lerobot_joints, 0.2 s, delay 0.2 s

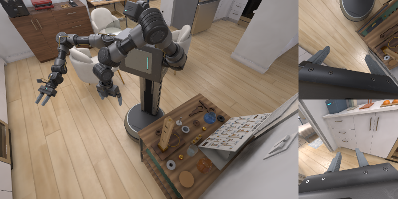R joints 84 79 -120 99 17 -15 -92, 617 -532 190, 94 10 -33, 10 -99 0, 44. L joints 142 -8 -132 102 -30 41 -153, 460 -5 332, 0 0 -100, -8 100 0, 110. Torso joints 713. Base. Camera 829 402 953, -59 -26 -77, -43 90 2
{"right_j1.pos": 83.6, "right_j2.pos": 78.5, "right_j3.pos": -119.6, "right_j4.pos": 99.4, "right_j5.pos": 17.0, "right_j6.pos": -14.7, "right_j7.pos": -92.3, "right_grip.pos": 40, "left_j1.pos": 142.2, "left_j2.pos": -8.2, "left_j3.pos": -132.4, "left_j4.pos": 102.0, "left_j5.pos": -30.2, "left_j6.pos": 41.4, "left_j7.pos": -152.6, "left_grip.pos": 100, "t1.pos": 712.7, "forward.pos": 0.0, "left.pos": 0.0, "turn_left.pos": 0.0}

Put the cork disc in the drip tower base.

{"right_j1.pos": 83.5, "right_j2.pos": 78.4, "right_j3.pos": -119.6, "right_j4.pos": 99.4, "right_j5.pos": 17.1, "right_j6.pos": -14.8, "right_j7.pos": -92.3, "right_grip.pos": 40, "left_j1.pos": 138.0, "left_j2.pos": -2.7, "left_j3.pos": -131.1, "left_j4.pos": 105.0, "left_j5.pos": -37.3, "left_j6.pos": 36.4, "left_j7.pos": -141.5, "left_grip.pos": 100, "t1.pos": 713.2, "forward.pos": 0.0, "left.pos": 0.0, "turn_left.pos": 0.0}
